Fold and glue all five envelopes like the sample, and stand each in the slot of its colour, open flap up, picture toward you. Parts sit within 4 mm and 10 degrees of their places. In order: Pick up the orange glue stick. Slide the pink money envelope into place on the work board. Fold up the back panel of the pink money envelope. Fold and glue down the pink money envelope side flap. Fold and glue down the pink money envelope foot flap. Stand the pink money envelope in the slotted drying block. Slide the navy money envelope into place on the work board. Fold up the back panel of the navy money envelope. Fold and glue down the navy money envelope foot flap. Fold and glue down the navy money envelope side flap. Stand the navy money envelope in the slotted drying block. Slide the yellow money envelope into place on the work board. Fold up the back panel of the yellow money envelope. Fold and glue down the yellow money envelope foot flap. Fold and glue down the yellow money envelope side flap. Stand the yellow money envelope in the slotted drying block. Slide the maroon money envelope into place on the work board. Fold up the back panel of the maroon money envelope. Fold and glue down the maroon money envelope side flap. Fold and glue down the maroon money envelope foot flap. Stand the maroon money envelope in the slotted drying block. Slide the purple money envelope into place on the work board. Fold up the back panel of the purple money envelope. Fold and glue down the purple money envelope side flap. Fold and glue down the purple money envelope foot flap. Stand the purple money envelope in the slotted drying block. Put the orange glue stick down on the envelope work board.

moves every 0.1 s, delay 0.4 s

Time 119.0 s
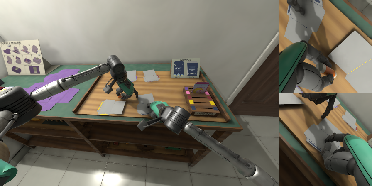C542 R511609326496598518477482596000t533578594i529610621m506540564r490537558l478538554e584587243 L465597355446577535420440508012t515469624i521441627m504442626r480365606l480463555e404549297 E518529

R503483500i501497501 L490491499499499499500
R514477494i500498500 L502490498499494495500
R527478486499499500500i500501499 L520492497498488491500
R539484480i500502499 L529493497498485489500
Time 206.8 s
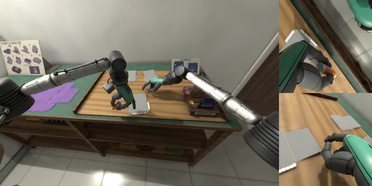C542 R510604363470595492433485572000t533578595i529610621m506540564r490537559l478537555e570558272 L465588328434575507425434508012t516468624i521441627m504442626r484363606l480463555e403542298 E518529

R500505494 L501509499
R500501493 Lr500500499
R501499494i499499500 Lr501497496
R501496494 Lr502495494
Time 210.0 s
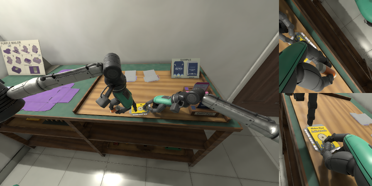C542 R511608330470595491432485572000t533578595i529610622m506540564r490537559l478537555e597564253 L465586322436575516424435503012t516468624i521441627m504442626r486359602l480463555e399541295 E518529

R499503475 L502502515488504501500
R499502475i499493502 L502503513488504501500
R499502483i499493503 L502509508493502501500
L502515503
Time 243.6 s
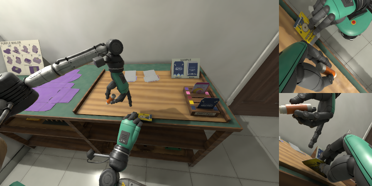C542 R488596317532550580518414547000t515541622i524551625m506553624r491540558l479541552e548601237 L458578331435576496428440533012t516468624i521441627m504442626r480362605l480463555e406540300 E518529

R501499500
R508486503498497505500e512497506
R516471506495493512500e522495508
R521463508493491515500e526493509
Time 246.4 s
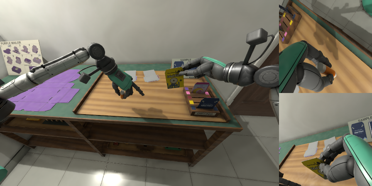C542 R540555339413543522522496597000t515541622i524551625m506552625r490543556l478542551e587588238 L472581339481594528409473530012t516468624i521441627m504442626r480362605l480463555e394542291 E518529

R548519494 L508502503505502491500
R535532496 L505501502
R521543497 L502501501501501498500
R508532499 L501500500
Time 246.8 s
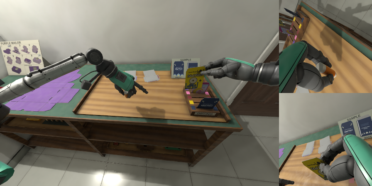C542 R562556338409537517518501598000t515541622i523551625m507552624r490543556l478542551e593586236 L477582341494593536407482531012t516468624i521441627m504442626r480362605l480463555e391542288 E518529

R502513500
R500501500500500500500t505531483
hold
R500500499
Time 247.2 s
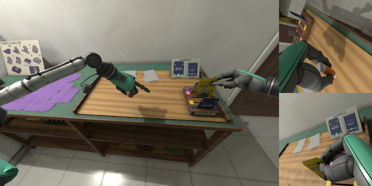C542 R575571337409537516518501598000t515541622i522551625m507552624r490543556l478542551e594587231 L479583342501592539406487532012t516468624i521441627m504442626r480362605l480463555e390543287 E518529

R502504498502500501500
R504508497504500501500
R504509498504500501500
R502508499
R500505500
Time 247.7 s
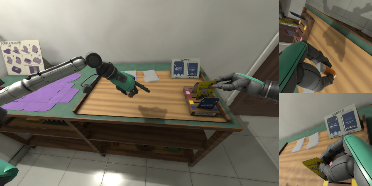C542 R576572337409537516518501598000t515541622i522551625m507552624r490543556l478542551e594588230 L479583342501592539406487532012t516468624i521441627m504442626r480362605l480463555e390543287 E518529

hold
hold
hold
hold
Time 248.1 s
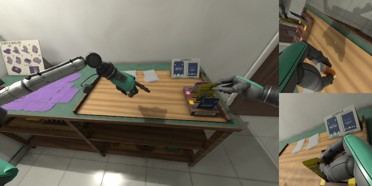C542 R577576336408535518518497598000t515541622i522551625m507552624r490543556l478542551e592590228 L479583342501592539406487532012t516468624i521441627m504442626r480362605l480463555e390543287 E518529

hold
R500499499
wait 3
R499501500
R499503500500501499500
R499503500t504530484i495479488m498480486
R500503500
R500503500
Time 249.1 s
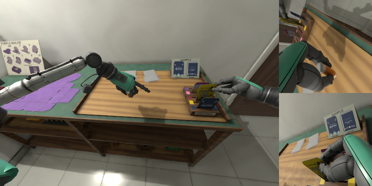C542 R577576336408535518518497598000t515541622i522551625m507552624r490543556l478542551e592590228 L479583342501592539406487532012t516468624i521441627m504442626r480362605l480463555e390543287 E518529

R500504500
R500504500i494481489
R500503500
hold
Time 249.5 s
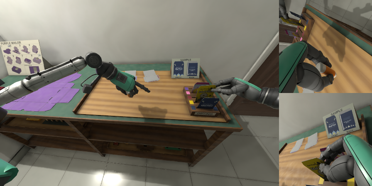C542 R577577336409536519519496598000t515541622i524551625m506552624r490543556l478542551e592591228 L479583342501592539406487532012t516468624i521441627m504442626r480362605l480463555e390543287 E518529

hold
hold
R498501500499499500500
R497503501498499500500
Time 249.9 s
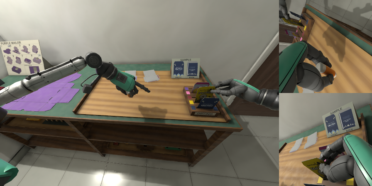C542 R577579336409536519519497598000t515541622i524551625m506552624r490543556l478542551e591591227 L479583342501592539406487532012t516468624i521441627m504442626r480362605l480463555e390543287 E518529

R498503501
R501504500500500502500
R504508499501500505500
R507512499501500508500
R508513499501500509500
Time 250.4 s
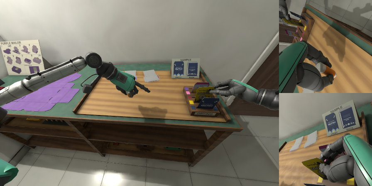C542 R576580336408536517518498598000t515541622i524551625m506552624r490543556l478542551e591591228 L479583342501592539406487532012t516468624i521441627m504442626r480362605l480463555e390543287 E518529

R506511499501500507500
R503509499500500504500
R501506500
R500503500
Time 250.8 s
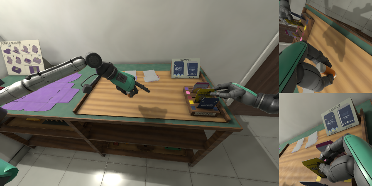C542 R578583336406528518518499598000t515541622i524551625m506552624r490543556l478542551e590592228 L479583342501592539406487532012t516468624i521441627m504442626r480362605l480463555e390543287 E518529

hold
hold
hold
Rt501513495i500499500m500499500l501500500
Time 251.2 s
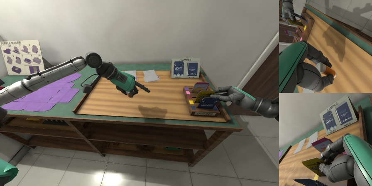C542 R579587336404523518518499598000t515541622i524551625m506552624r490543556l478542551e588593228 L479583342501592539406487532012t516468624i521441627m504442626r480362605l480463555e390543287 E518529

Rt498485500i500499500
Rt498483499i500499500m500499500
Rt499483499
Rt499490500
Rt500500502
Rt500504503
hold
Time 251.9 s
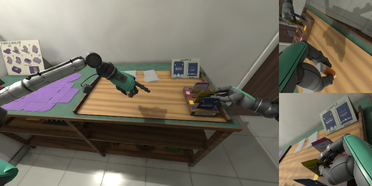C542 R579587336404523518518499598005t514532622i524551625m506552625r490543556l479542551e588593228 L479583342501592539406487532012t516468624i521441627m504442626r480362605l480463555e390543287 E518529

hold
hold
R502499500 L490498492496495503500
R505499501 L481497484491489505500
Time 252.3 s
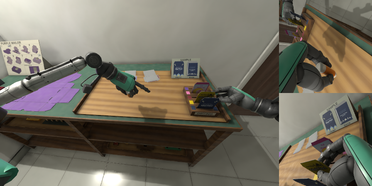C542 R579587336404523518518499598011t513525623i524551625m506552624r490543556l479542551e588593228 L479583342501592539406487532012t516468624i521441627m504442626r480362605l480463555e390543287 E518529

R508498500 L477496480489487506500
R511496499 L478497480489487507500
R515490498 L477497481489488507500
R518483498 L477497482488488507500
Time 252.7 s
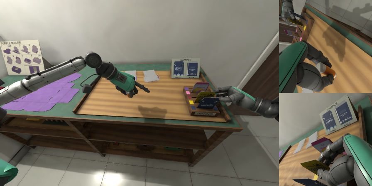C542 R579587336404523518518499598009t513528624i524551625m506552624r490543556l479542551e588593228 L478583341499593537406486530012t516468624i521441627m504442626r480362605l480463555e389543286 E518529

R515470498 L477496481488487507500
R509459499 L477496481489487507500
R498454500 L477497481489488507500
R490458501 L477498481489488507500
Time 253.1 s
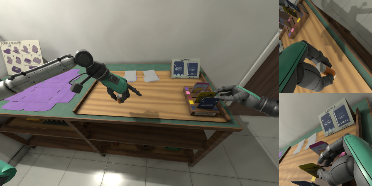C542 R584585336404523518518499598009t513528624i524551625m506552624r490543556l479542551e590591229 L468582332484597521403481515012t516468624i521441627m504442626r480362605l480463555e385540281 E518529

R491474501 L477498482489487507500
L476497482488487507500
R500499500 L477497481488488507500
L477497481489488507500
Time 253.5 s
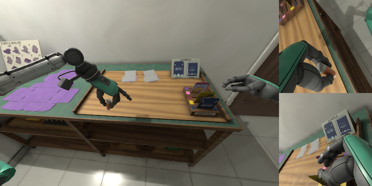C542 R588570336404523518518499598009t513528624i524551625m506552624r490543556l479542551e594587231 L457580323473596500404473500012t516468624i521441627m504442626r480362605l480463555e382537276 E518529

L476498481489488507500
L476498482489488507500
L476498482489487507500
L478498483489488506500
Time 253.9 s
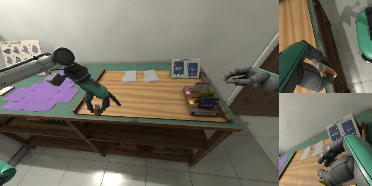C542 R585563336404523518518499598009t513528624i524551625m506552624r490543556l479542551e595586232 L447579314465591479408462488012t516468624i521441627m504442626r480362605l480463555e379535271 E518529

L486499489493493504500
L495499496
hold
hold
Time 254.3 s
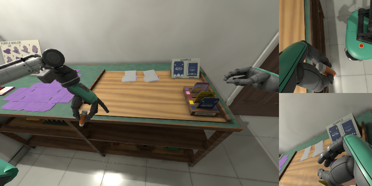C542 R585563336404523518518499598009t513528624i524551625m506552624r490543556l479542551e595586232 L437578305463583458415451479012t516468624i521441627m504442626r480362605l480463555e376532264 E518529

L500500500
Ri500501500
Rt515505500i502511502m500506502r500499501
Rt539522493i507547501m500524507r500495514l501498503
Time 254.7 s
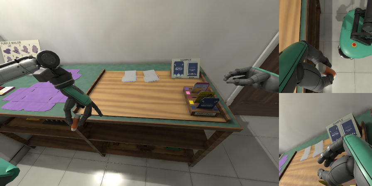C542 R585563336404523518518499598009t513528624i524551625m506552624r490543556l479542551e595586232 L434578302463579451419447476012t516468624i521441627m504442626r480362605l480463555e375531261 E518529

Rt551541478i507573487m500568501r498510549l500498528
Rt538555462i501574474m499588481r493559562l491526551
Rt506558455m499572473r492604529l481571539
Rt490540467i496520485m499535479r494590498l480582508
Rt490519484i498507493m499510491l485552489
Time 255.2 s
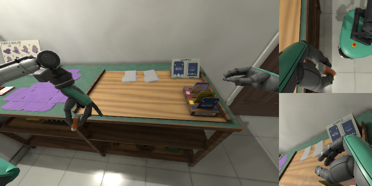C542 R585563336404523518518499598014t529533624i527565628m506559627r490540559l479542552e595586232 L434578302463579451419447477012t516468624i521441627m504442626r480362605l480463555e375531261 E518529

Rt494503499i499500500m499495504l495516490
Rt497492510i501489510m500449520r502479512l499495503
Rt490485517i502481515m501403499r505424511l508458513
Rt481480517i502478515m501403458r507400474l518425491
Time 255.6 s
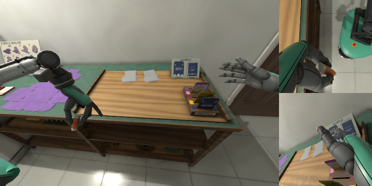C542 R585563336404523518518499598030t563598577i528638603m505648608r482629611l462600602e595586232 L434578302463579451419447477012t516468624i521441627m504442626r480362605l480463555e375531261 E518529

Rt478484511m500441442r506426445l518430461
Rt484492504i500491505r503471444l517463454
Rt492497500i500492504l507493471
Rt499497500m500500493l500501490
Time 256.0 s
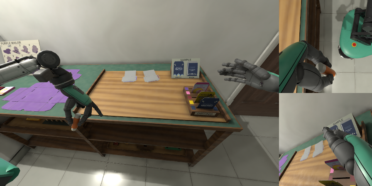C542 R585563336404523518518499598004t555596584i528630610m505598627r484612618l460605598e595586232 L434578302463579451419447477012t516468624i521441627m504442626r480362605l480463555e375531261 E518529

Rt500497501m500501495l500500497 B500500501
Ri500499500m500501496l500500498 B504500511
Rt500498500l500500498 B509501526
B512502538
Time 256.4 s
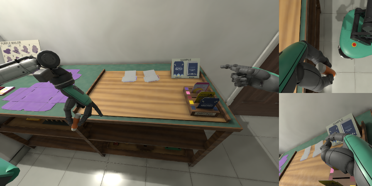C542 R585563336404523518518499598000t533581594i529614620m505539569r490537561l479536559e595586232 L434578302463579451419447477012t516468624i521441627m504442626r480362605l480463555e375531261 E518529

Rl500501499 B512503536
B508502523
Rt499500500
hold
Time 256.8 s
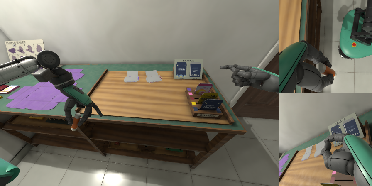C542 R585563336404523518518499598000t533578595i529610621m505540564r490537558l478536556e595586233 L433578303463579451419447476012t516468624i521441627m504442626r480362605l480463555e375531262 E518529

hold
hold
hold
hold
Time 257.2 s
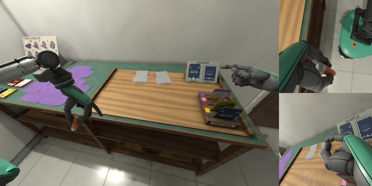C543 R585563336404523518518500598000t533578594i529610621m505540564r490537558l478537555e595586231 L434578302463579451419447477012t516468624i521441627m504442626r480362605l480463555e375531261 E518529

hold
R499499501500500499500
R492500509501499492500
R484501517502499485500
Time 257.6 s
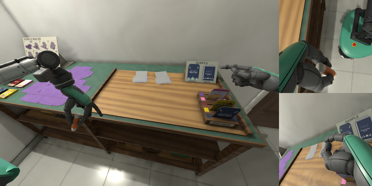C542 R585563336404523518518499598000t532578594i529610621m505540564r490537558l478537555e595586232 L434578302463579451419447477012t516468624i521441627m504442626r480362605l480463555e375531261 E518529

R480500521503499482500
R480500521503499481500
R480500521502499481500
R480501521502499481500
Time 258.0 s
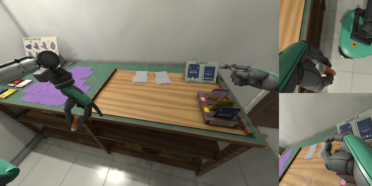C542 R584563337405527517517498598000t532578594i529610621m505540564r490537558l478537555e595585234 L433578302463579451419447477012t516468624i521441627m504442626r480362605l480463555e375531262 E518529

R480501521503499481500
R479501521503499481500
R479500521503499481500
R479501521503499481500
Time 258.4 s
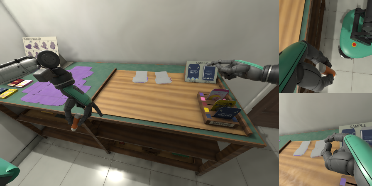C542 R576565346416551517514490599000t532578594i529610621m505540564r490537558l478537555e596580241 L434578302463579451419447477012t516468624i521441627m504442626r480362605l480463555e375531261 E518529

R478504522503499481500
R478507523502499481500
R476512524503499481500
R475518525503499481500
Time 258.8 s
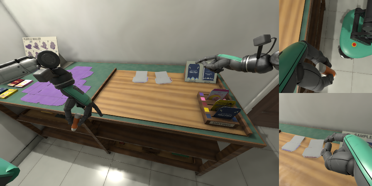C542 R568566356433572518508484598000t532578594i529610621m505540564r490537558l478537555e594575248 L434578302463579451419447477012t516468624i521441627m504442626r480362605l480463555e375531261 E518529

R474527527503499481500
R473533528503499482500
R473538528503499483500
R473539527503499484500
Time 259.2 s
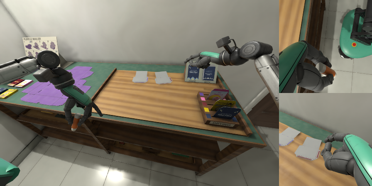C542 R559570366454587519501479598000t532578594i529610621m505540564r490537558l478537555e589569257 L434578302463579451419447477012t516468624i521441627m504442626r480362605l480463555e375531261 E518529

R474540527503499485500
R476537525503500486500
R485524515502500491500
R494509505
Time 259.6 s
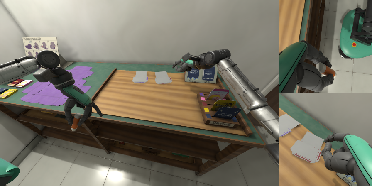C542 R549583378478595521493477597000t532578594i529610621m505540564r490537558l478537555e579567265 L434578302463579451419447477012t516468624i521441627m504442626r480362605l480463555e375531261 E518529

hold
hold
R502513498
R502524496
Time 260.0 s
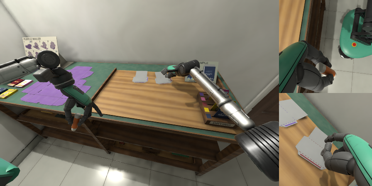C542 R540598387496597524487476596000t532578594i529610621m505540564r490537558l478537555e566564271 L434578302463579451419447477012t516468624i521441627m504442626r480362605l480463555e375531261 E518529

R502526496
R501518499
R501514500
R500511500
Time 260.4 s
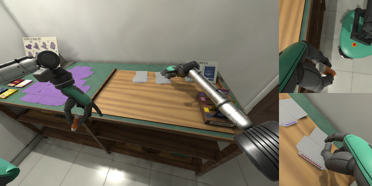C542 R540600387497597524487475596000t532578594i529610621m505540564r490537558l478537555e566565270 L434578302463579451419447477012t516468624i521441627m504442626r480362605l480463555e375531262 E518529

R500507499
R498502497
R493501484499500500500
R486501469498500500500e521522481
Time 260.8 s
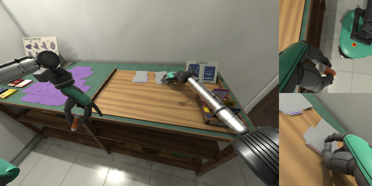C542 R541609387497597524487475596000t532578594i529610621m505540564r490537558l478537555e565568269 L434578302463579451419447477012t516468624i521441627m504442626r480362605l480463555e375531261 E518529

R484501460i500498501
R483500459498500500500
R483500459i500496502
R482500460497499500500
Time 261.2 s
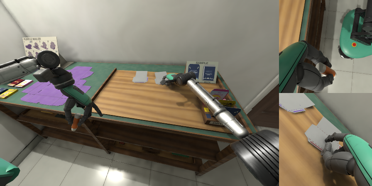C542 R540611384496597524487475596000t532578594i529612620m505540564r490537558l478537555e566571267 L434578302463579451419447477012t516468624i521441627m504442626r480362605l480463555e375531261 E518529

R483501460i500496502
R483501460497500500500
R483501459
R483500459497500499500e507510483
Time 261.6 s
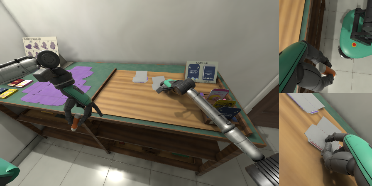C542 R533610368497597524488476596000t532578594i529612621m505540564r490537558l478537555e574581257 L434578302463579451419447477012t516468624i521441627m504442626r480362605l480463555e375531261 E518529

R483500459i499495502e507508484
R483500460497499500500i499494502
R483501460
R483501460497500500500i500496501
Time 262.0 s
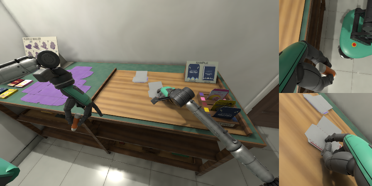C542 R526610351497598522488478597000t532578594i529612621m505540564r490537558l478537555e578587248 L433578302463579451419447477012t516468624i521441627m504442626r480362605l480463555e375531261 E518529

R483501460i501496501
R485501462497500499500
R490501475
hold
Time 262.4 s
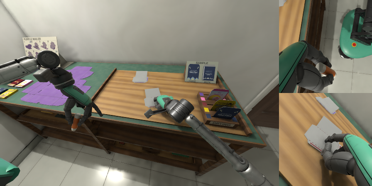C542 R519610335497598520487480597000t532578594i528610622m505540564r490537558l478537555e580591241 L434578302463579451419447477012t516468624i521441627m504442626r480362605l480463555e375531262 E518529

hold
hold
R500488500
R500477500e500493513
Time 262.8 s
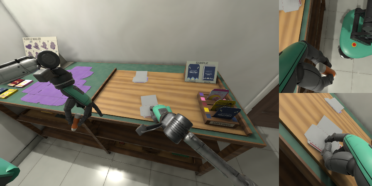C542 R513609320497598518488481598000t532578594i529610621m505540564r490537558l478537555e579595235 L434578302463579451419447477012t516468624i521441627m504442626r480362605l480463555e375531262 E518529

R500480500i500499500
R500492500i500502499
Ri500503499
hold
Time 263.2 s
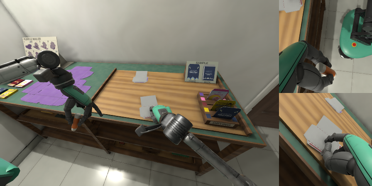C542 R513608320498598517488482598000t532578594i529608622m505540564r490537558l478537555e579595236 L434578302463579451419447477012t516468624i521441627m504442626r480362605l480463555e375531262 E518529

B500500499
Ri500501500 B496500489
B491500474
B488499462
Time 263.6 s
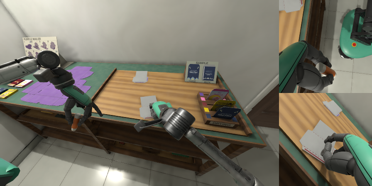C542 R513603320498599517488483598000t532578594i529608622m505540564r490537558l478537555e579593239 L434578302463579451419447477012t516468624i521441627m504442626r480362605l480463555e375531261 E518529

B488499463
B492500477
hold
hold
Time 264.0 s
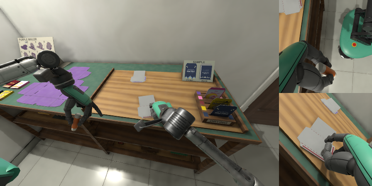C542 R513603320498599517488483598000t532578594i529610621m505540564r490537558l478537555e579593238 L434578302463579451419447477012t516468624i521441627m504442626r480362605l480463555e375531261 E518529

hold
hold
hold
hold
